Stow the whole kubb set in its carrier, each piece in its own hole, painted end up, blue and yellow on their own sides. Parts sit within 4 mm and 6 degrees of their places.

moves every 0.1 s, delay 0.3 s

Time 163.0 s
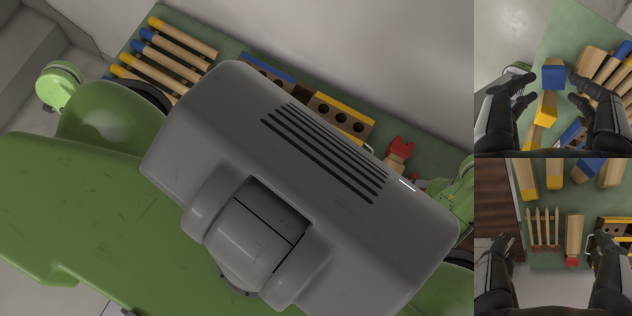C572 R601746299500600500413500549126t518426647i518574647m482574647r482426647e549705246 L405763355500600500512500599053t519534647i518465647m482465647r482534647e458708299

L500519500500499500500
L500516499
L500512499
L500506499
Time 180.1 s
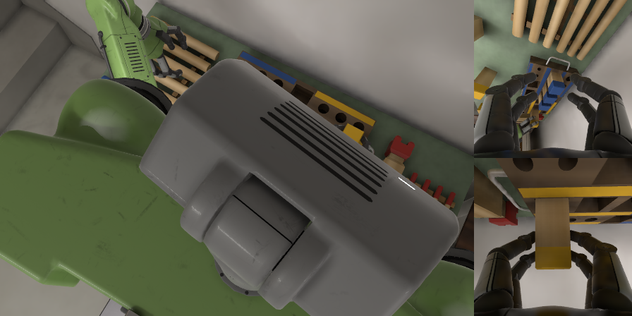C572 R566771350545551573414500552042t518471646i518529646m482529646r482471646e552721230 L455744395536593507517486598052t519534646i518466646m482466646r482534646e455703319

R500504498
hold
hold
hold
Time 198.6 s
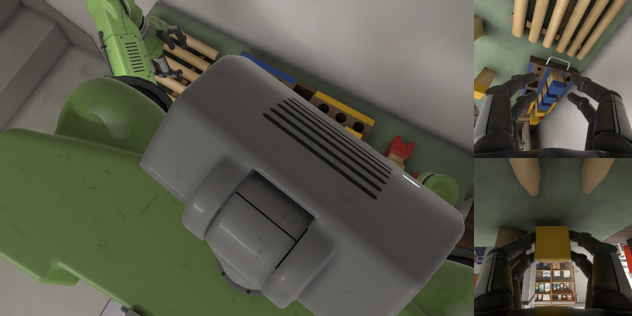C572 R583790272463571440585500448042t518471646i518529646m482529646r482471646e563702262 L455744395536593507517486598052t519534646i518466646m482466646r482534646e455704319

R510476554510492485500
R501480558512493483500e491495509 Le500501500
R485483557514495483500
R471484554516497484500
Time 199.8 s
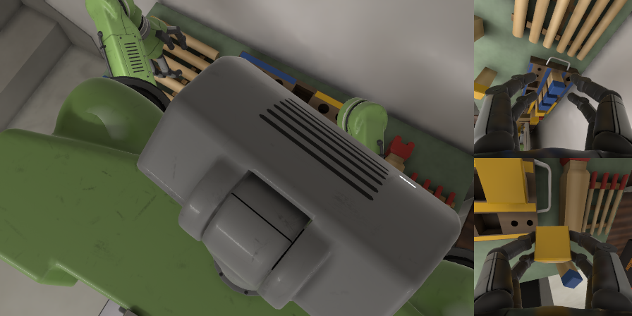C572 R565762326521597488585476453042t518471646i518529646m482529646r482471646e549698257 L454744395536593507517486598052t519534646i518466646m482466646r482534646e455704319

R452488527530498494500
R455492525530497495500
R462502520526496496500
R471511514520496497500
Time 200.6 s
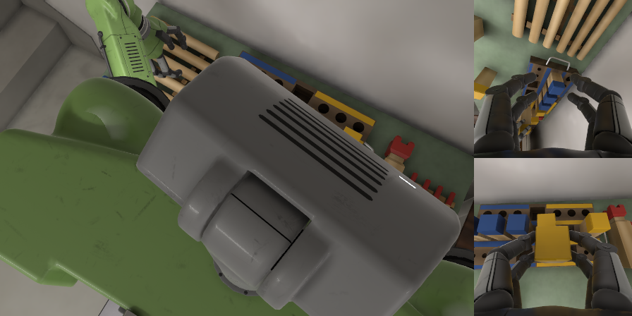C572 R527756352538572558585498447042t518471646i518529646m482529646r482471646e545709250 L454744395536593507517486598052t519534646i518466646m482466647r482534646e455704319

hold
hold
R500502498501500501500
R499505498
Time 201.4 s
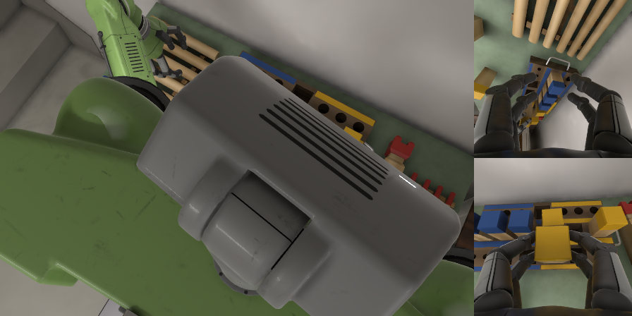C572 R526761352537571560585501447042t518471646i518529646m482529646r482471646e546710250 L454744395537593507517486598052t519534646i518466646m482466646r482534646e455704319

R500508498
R500510498
R501513498500500501500
R500514499
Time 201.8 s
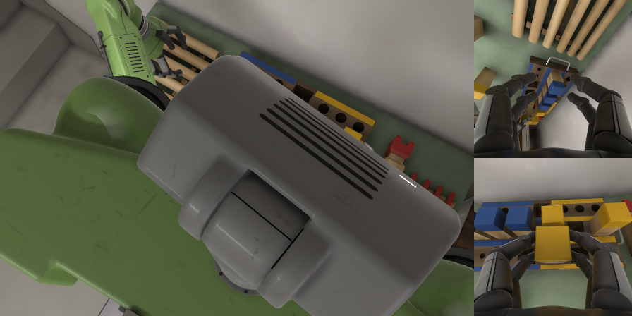C572 R526764352537571560585501447042t518471646i518529646m482529646r482471646e546711250 L455744395536593507517486598052t519534646i518466646m482466647r482534646e455704319

R500512498
R499510498
R500508498
R500505498
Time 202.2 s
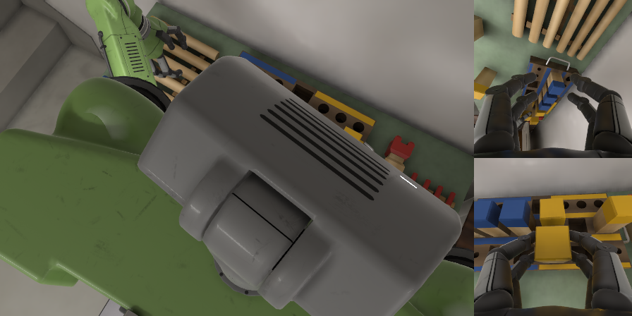C572 R526770352537571560585501447042t518471646i518529646m482529646r482471646e545712251 L455744395536593507517486598052t519534646i518466646m482466646r482534646e455704319

R500502499
hold
hold
hold
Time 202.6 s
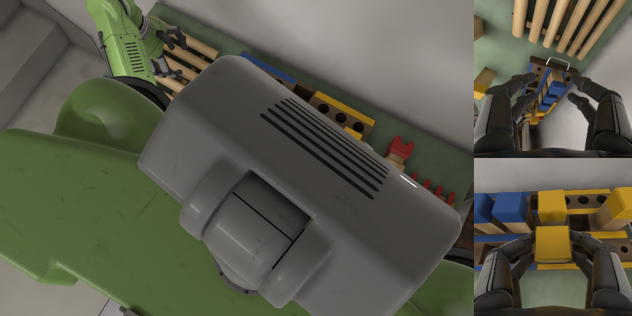C572 R526773352536571561585501447042t518471646i518529646m482529646r482471646e545713251 L455744395536593507517486598052t519534646i518466646m482466646r482534646e455704319

Rt500511497i500484496m500484496r500516496
Rt500500501i500499500m500499500r500501500
Rt500499500i500501500m500501500r500499500
Rt500499500i500501500m500501500r500499500
Rt500499499i500501500m500501500r500499500
Rt500498500i500502500m500502500r500498500
Rt500498500
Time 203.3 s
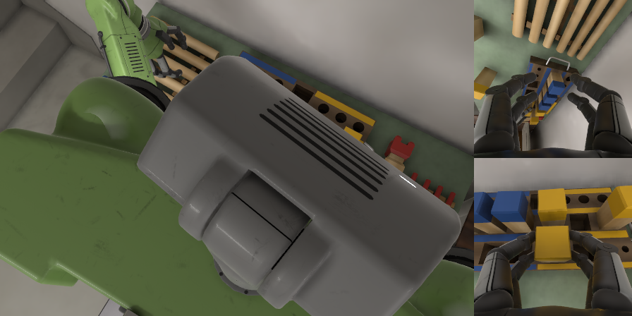C572 R526774352536571560585502447046t518469646i518531646m482531646r482469646e545713251 L455744395536593507517486598052t519534646i518466646m482466647r482534646e455704319

Rt500499500
R499495497i500502500m500501500r500499500
R497486494t500499500m500501500r500499500
R495475490
R494466486m500501500
R492459485r500499501
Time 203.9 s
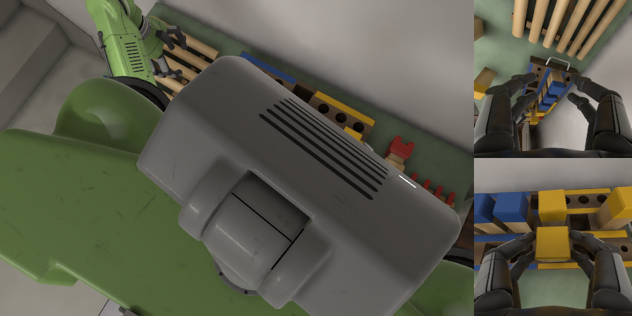C572 R526772351536571560585502447051t518467646i518533646m482533646r482467646e545713251 L455744395537593507517486598052t519534646i518466646m482466646r482534646e455704319

R492455484
R496466491
R503489503t500500501
R506504508
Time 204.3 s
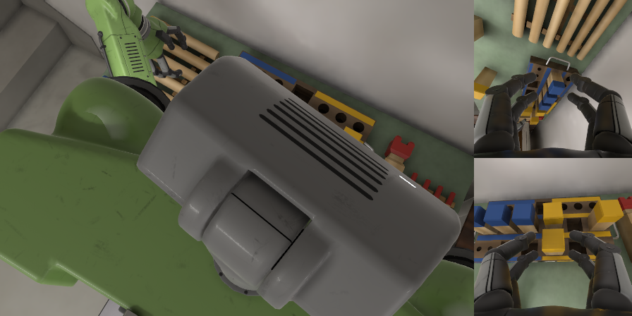C572 R522755345536571561585502448052t518466646i518534646m482534646r482466647e548709247 L455744395537593507517486598052t519534646i518466646m482466646r482534646e455704319

R504505505
hold
hold
hold
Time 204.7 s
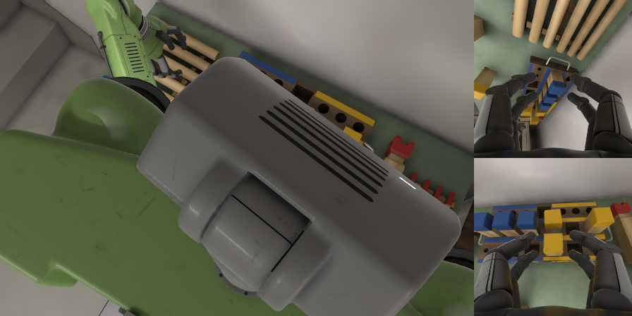C572 R523753347536571560585502447052t518466647i518534646m482534646r482466647e547708248 L455744395537593507517486598052t519534646i518466646m482466646r482534646e455704319

R500499498
hold
B498505500
B495513500
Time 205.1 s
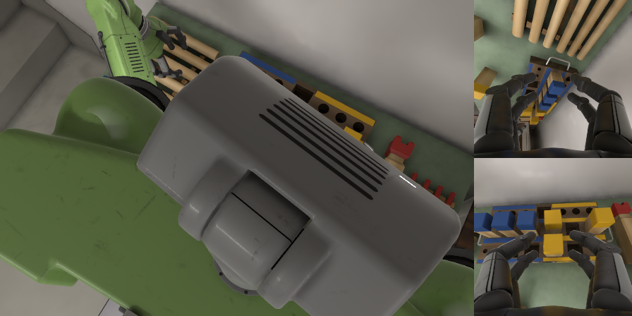C572 R524753347536571560585502447052t518466647i518534646m482534646r482466647e547708247 L455744395536593507517486597052t519534646i518466646m482466646r482534646e455704319

B491523499
B488532499
B484540500
B482547500
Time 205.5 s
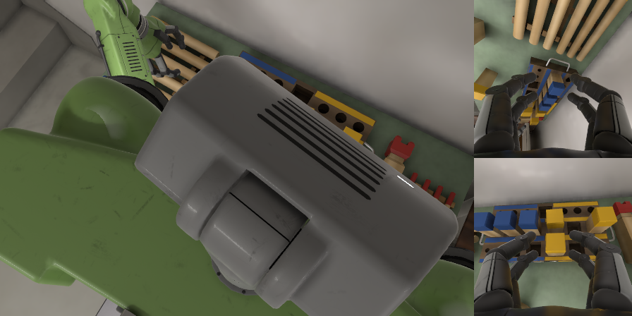C572 R520753348536571560585502447052t518466647i518534646m482534646r482466647e542708248 L451743395536593508517486597052t519534646i518466646m482466646r482534646e450704319

B480552499
B478556499
B477558499
B477559499
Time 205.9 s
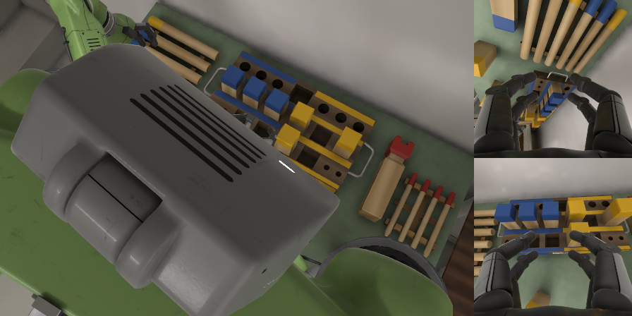C572 R499753351536571560585502447052t518466647i518534646m482534646r482466647e522708251 L430744398536593507517485597052t519534646i518466646m482466646r482534646e430704322

B478558499
B479556499
B480552499
B482546499
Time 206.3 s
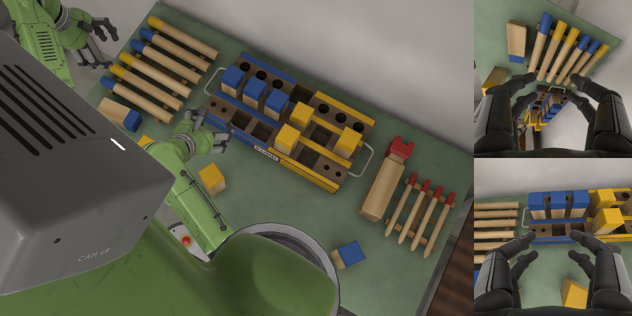C572 R473753354537571560585502447052t518466647i518534646m482534646r482466647e496708255 L404744403537593507517486597052t519534646i518466646m482466646r482534646e404704327

B485539500
B488531500
B491522500
B495512499
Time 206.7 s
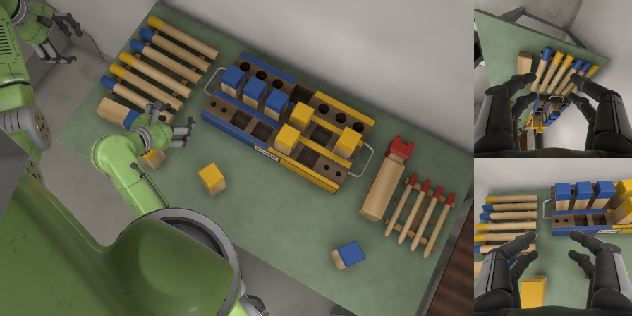C572 R453753358537571560584501446052t518466647i518534646m482534646r482466647e479708257 L385744406537593507518486597052t519534646i518466646m482466646r482534646e387704329

hold
hold
hold
hold
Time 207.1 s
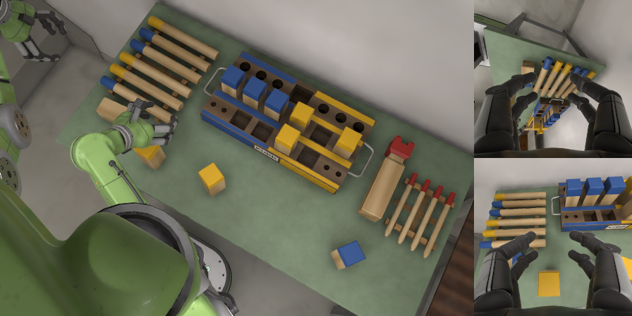C572 R445753359537571560584501446052t518466647i518534646m482534646r482466647e469708259 L376744407537593507518485597052t519534646i518466646m482466646r482534646e377704331

hold
hold
hold
hold
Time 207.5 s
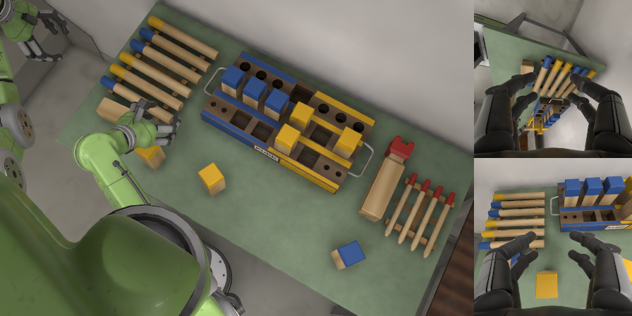C572 R446753359537571560584502446052t518466647i518534646m482534646r482466647e469708259 L378744407536593507518486597052t519534646i518466646m482466646r482534646e377704331

hold
R506499495498502502500t500498500i500502501m500502501r500498500
R510499491495503504500t500496500i500505501m500505501r500496500
R514499488492505506500i500504500m500504500
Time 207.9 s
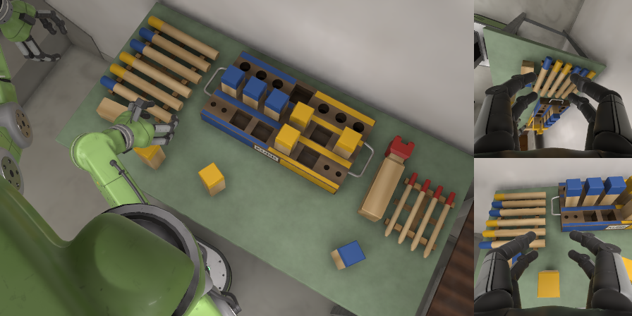C572 R445753359537571560584502446052t518466647i518534646m482534646r482466647e468708259 L377744407537593507518486597052t519534646i518466646m482466646r482534646e377704331

R516500486491506507500
R519499483489507508500
R523499480488508509500
R525498478487509510500
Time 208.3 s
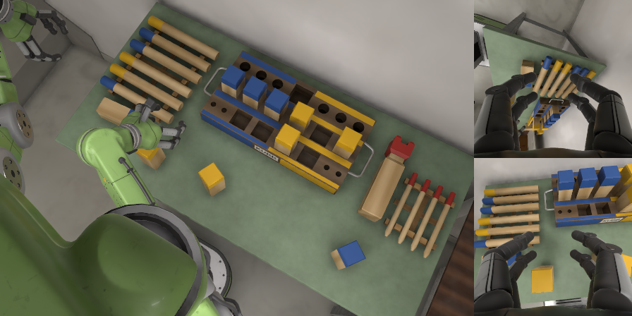C572 R451753354534579550581503441060t518462647i518538647m482538647r482462647e470707257 L377744407537593507518486597052t519534646i518466646m482466646r482534646e377704331

R526498476486509511500
R526497476486509512500
R526497475487509512500
R525497474488508512500
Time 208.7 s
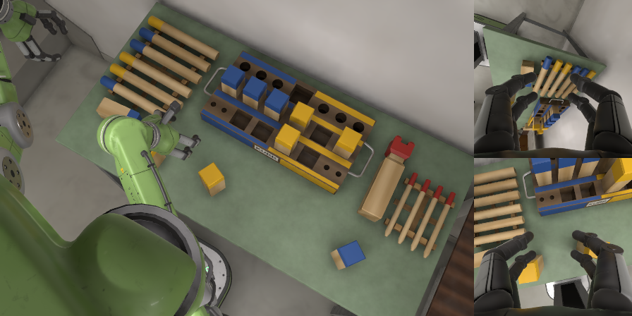C572 R461753345527591531573502431060t518462647i518538646m482538646r482462647e471704254 L377744407537593507518486597052t519534646i518466646m482466646r482534646e377704331

R524499474488508512500
R522502475489508511500
R520505478491507510500
R515512483493506508500
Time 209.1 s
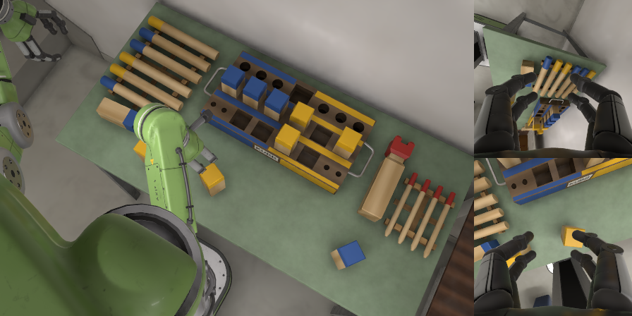C572 R470753335512599512564502423060t518462647i518538646m482538646r482462647e471701251 L377744407537593507518486597052t519534646i518466646m482466646r482534646e377704331

R510519488495504505500
R505522493
R501519497
R500511499
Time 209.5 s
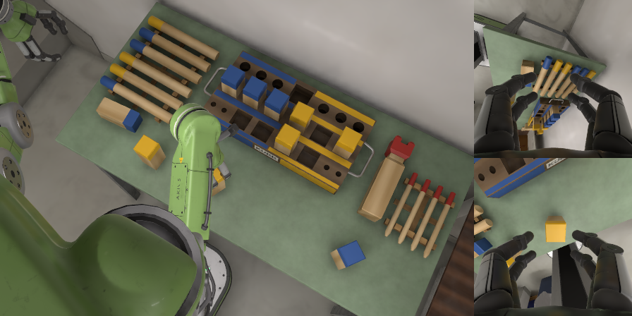C572 R477758327500600500557500418060t518462647i518538646m482538646r482462647e469701250 L377744407537593507518486597052t519534646i518466646m482466647r482534646e377704331

R500504499
hold
hold
R500507498
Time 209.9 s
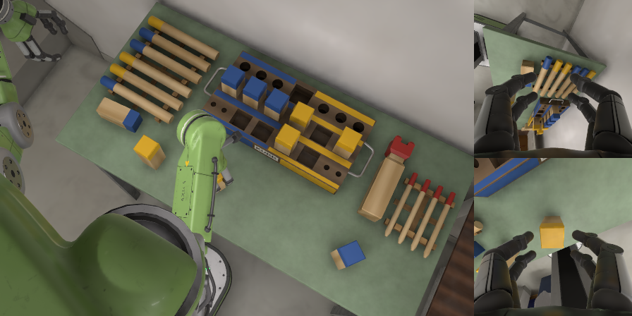C572 R477763327500600500557500418060t518462647i518538646m482538646r482462647e469703250 L377744407537593507518486597052t519534646i518466646m482466646r482534646e377704331

R499515499
R499519499
R499519499
R500516499
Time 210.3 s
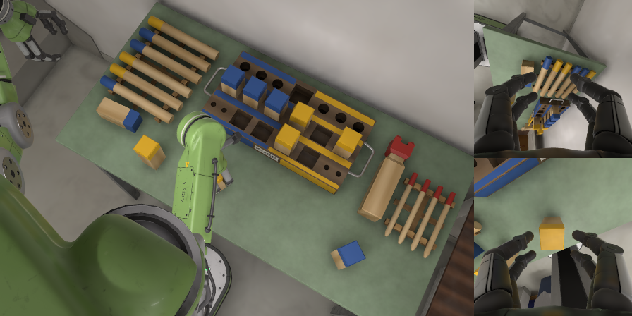C572 R477765327500600500557500418060t518462647i518538646m482538646r482462647e469703250 L377744407537593507518486597052t519534646i518466646m482466647r482534646e377704331

R500511499501501500500
R500506498
hold
hold
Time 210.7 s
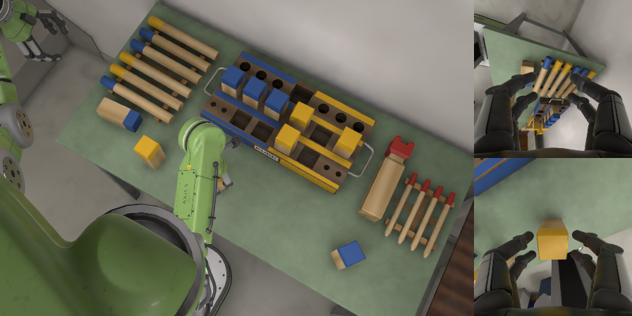C572 R477773327500600500557500418060t518462647i518538646m482538646r482462647e469706250 L377744407537593507518486597052t519534646i518466646m482466646r482534646e377704331

hold
Rt500506500i500494500m500494500r500506500
Rt500512500i500489500m500489500r500511500
Rt500512500i500488500m500488500r500512500
Rt500504499i500495499m500495499r500506499
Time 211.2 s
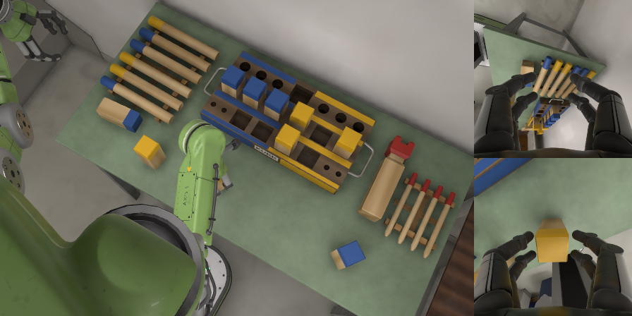C572 R476774327500600500556500417058t518463647i518537646m482537646r482463647e469706250 L377744407537593507518486597052t519534646i518466646m482466646r482534646e377704331

Rt500510496i500485496m500485496r500514495
Rt500519493i500472491m500473491r500527490
Rt500524491i500467487m500467487r500533487
Rt500522492i500467487r500531488
R500494499
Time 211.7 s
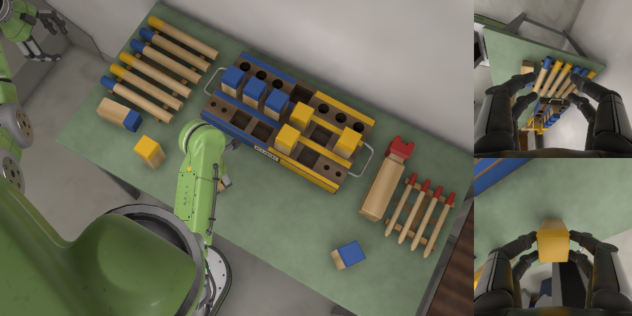C572 R476774327500600500556500417043t518471646i518530646m482530646r482471646e469706250 L377744407537593507518486597052t519534646i518466646m482466646r482534646e377704331

R500485499m500468488
R502475500i500468488
R504466501500502500500
R512461505500507499500
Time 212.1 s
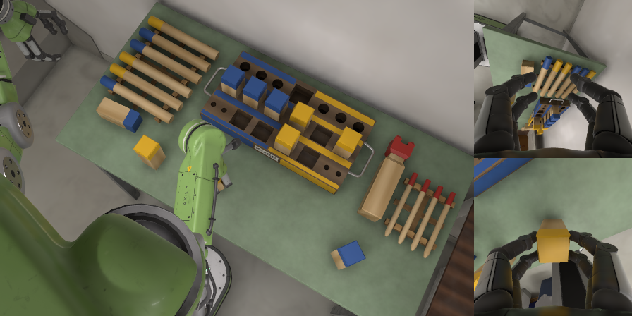C572 R476771327500600500556500417042t518472646i518529646m482529646r482472646e469706250 L377744407537593507518486597052t519534646i518466646m482466646r482534646e377704331

R525459510500514498500
R537461516499520497500
R547465519499524496500
R552470520500526495500
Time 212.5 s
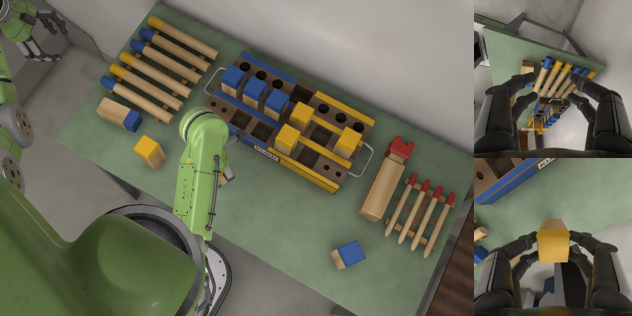C572 R480758328501600501551500414042t518472646i518529646m482529646r482472646e469703251 L377744407537593507518486597052t519534646i518466646m482466646r482534646e377704331

R554472519500527495500
R556474515501527496500
R558477511502527497500
R561484506503527498500
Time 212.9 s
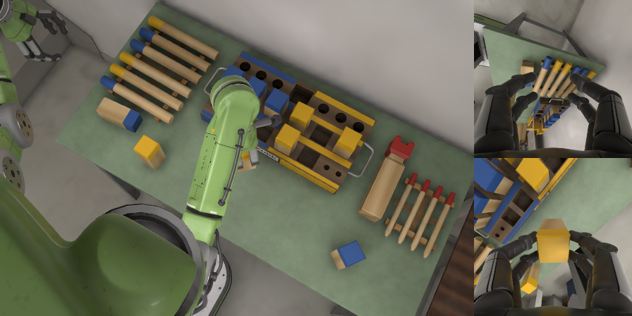C572 R500745337506600499518498402042t518472646i518529646m482529646r482472646e472698263 L377744407537593507518486597052t519534646i518466646m482466646r482534646e377704331

R563492502503527499500
R558506501503526501500
R547524502503524504500
R532535502502519505500
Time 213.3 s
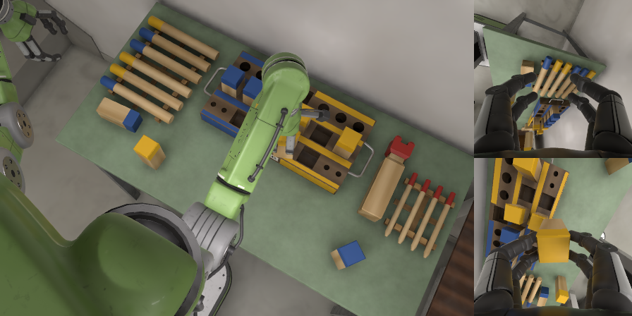C572 R527737342508600499474501403042t518472646i518529646m482529646r482472646e484694279 L377744407537593507518485597052t519534646i518466646m482466646r482534646e377704331

R517538502501512504500
R506533501501506502500
R500525500
R499516499
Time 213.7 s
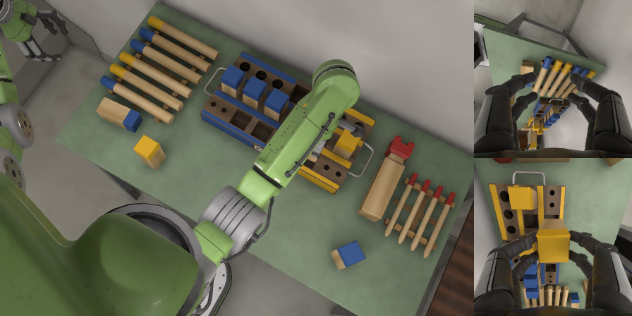C572 R542749343500600499449499414042t518472646i518529646m482529646r482472646e493698284 L378744407536593507518486597052t519534646i518466646m482466646r482534646e377704331

hold
hold
hold
hold
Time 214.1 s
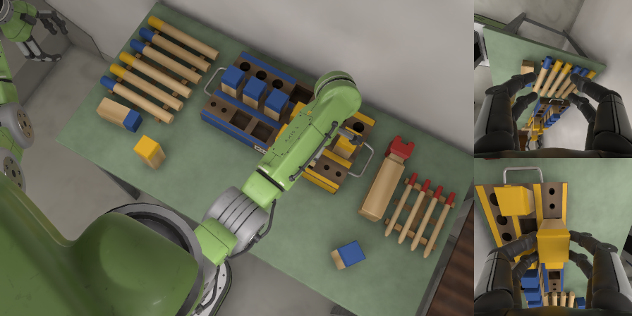C572 R542757343500600500447500415042t518472646i518529646m482529646r482472646e493701284 L377744407537593507518485597052t519534646i518466646m482466646r482534646e377704331

R499502499
R498503500
R498504500499500500500
R499504500
R499505500
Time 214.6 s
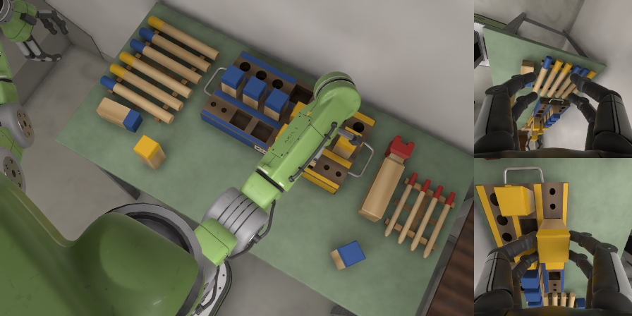C572 R542758343500600500447500415042t518472646i518529646m482529646r482472646e493701284 L377744407536593507518486597052t519534646i518466646m482466646r482534646e377704331

R499505500
R500505499
R500506498
R500508498
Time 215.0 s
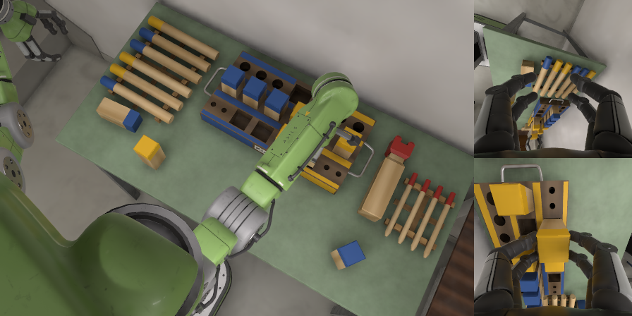C572 R542760344500600499447499415042t518472646i518529646m482529646r482472646e493702285 L377744407537593507518486597052t519534646i518466646m482466646r482534646e377704331

R499510499
R500511499
R500512499
R500512499
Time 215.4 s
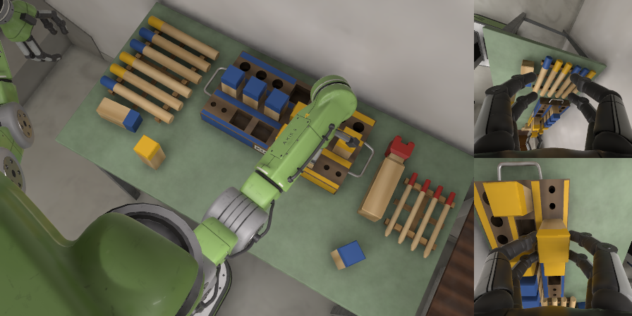C572 R542764344500600499447499415042t518472646i518529646m482529646r482472646e493703285 L377744407537593507518486597052t519534646i518466646m482466646r482534646e377704331

R499511499
R499508499
R500504499
R500501499
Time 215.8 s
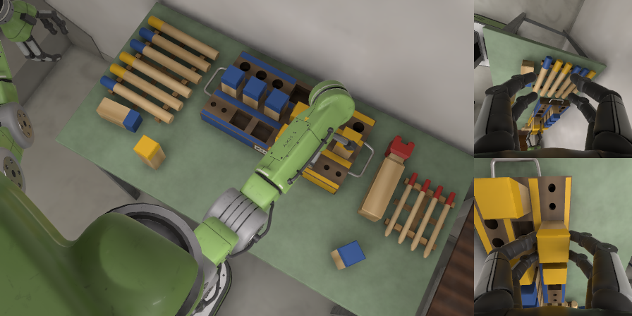C572 R542769344500600499448499415042t518472646i518529646m482529646r482472646e493704285 L377744407537593507518486597052t519534646i518466646m482466646r482534646e377704331

hold
hold
R500500499t500511497i500483495m500483495r500516496
Rt500501500i500499500m500499500r500501500
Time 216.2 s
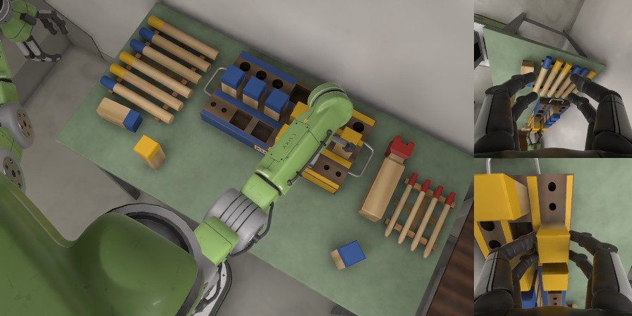C572 R542771344500600499447499415043t518471646i518530646m482530646r482471646e493705285 L377744407537593507518486597052t519534646i518466646m482466647r482534646e377704331

Rt500499500i500501500m500501500r500499500
Rt500499500i500501500m500501500r500499500
Rt500498500i500501500m500501500r500499500
Rt500498500i500502500m500502500r500498500
Rt500497500i500502500m500502500r500498500
Rt500499500
Rt500499500r500498500
Rt500499500
R500494499
R500483499
R496473501
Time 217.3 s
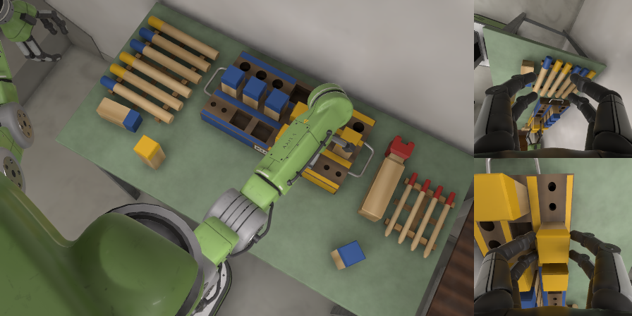C572 R542771344500600499447499415051t518467646i518534646m482533646r482467646e493705285 L377744407537593507518486597052t519534646i518466646m482466646r482534646e377704331

R489466503t500499500e497487502
R476470509
R459480516
R445493521499499500500
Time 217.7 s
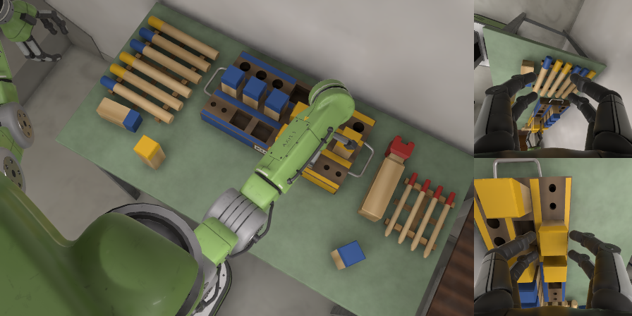C572 R541765344500600499447499415052t518466646i518534646m482534646r482466646e493703284 L377744407536593507518486597052t519534646i518466646m482466646r482534646e377704331

R440501522499499499500m500501501
R438506521500499499500
R438508520
R438508518501499500500
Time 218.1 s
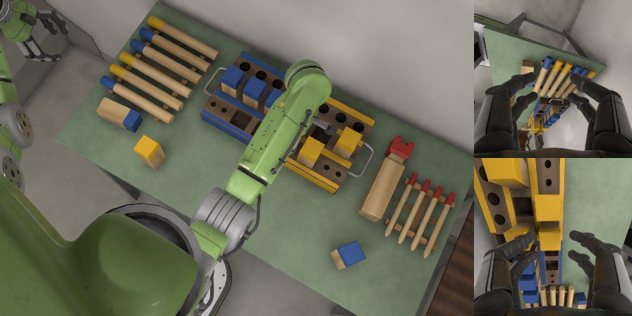C572 R523756352501600499448499414052t518465646i518534646m482534646r482466646e484702285 L377744407536593507518486597052t519534646i518466646m482466646r482534646e377703331

R438508517502498500500
R438508516502498499500
R437508515502499499500
R437507514503499499500
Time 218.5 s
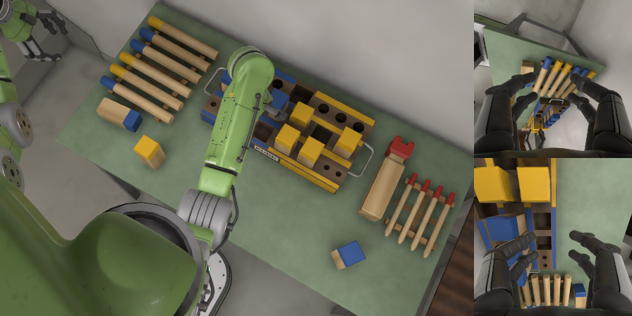C572 R496760360503600499449501414052t518465646i518534646m482535647r482466646e476704286 L377744407536593507518486597052t519534646i518466646m482466647r482534646e377703331

R437507512504498500500
R436506511504498500500
R436506510504498500500
R436506509505498499500
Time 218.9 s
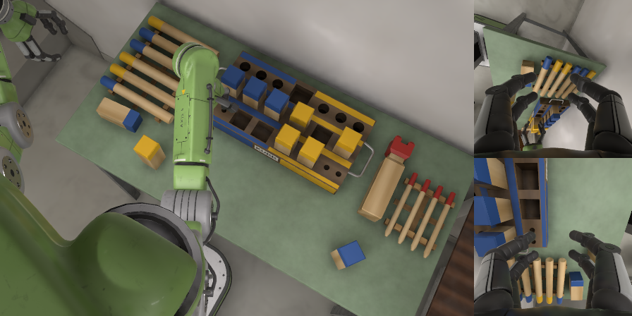C572 R470763367506600502451505413052t518465646i518534646m482535647r482466646e468706289 L377744407536593507518486597052t519534646i518466646m482466646r482534646e377703331

R436507508505498499500
R437508507506499500500
R439509506506499500500
R446513504506498500500
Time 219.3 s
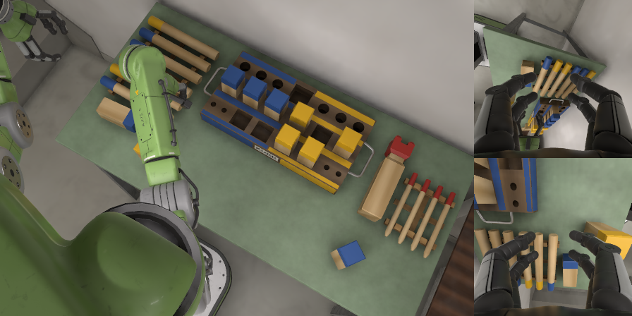C572 R446766371508599507454510412052t518465646i518534646m482535647r482466646e461706292 L377744407536593507518486597052t519534646i518466646m482466646r482534646e377703331

R457518502505498501500
R473522502
R489522502502500501500
R499517501
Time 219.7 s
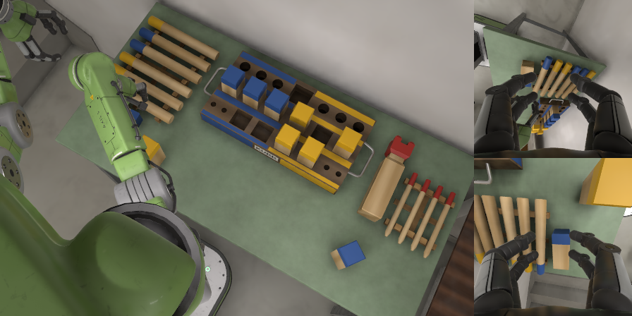C572 R419771374509598515456518412052t518465646i518534646m482535647r482466646e448704296 L377744407536593507518486597052t519534646i518466646m482466646r482534646e377703331

hold
hold
R501499499
hold
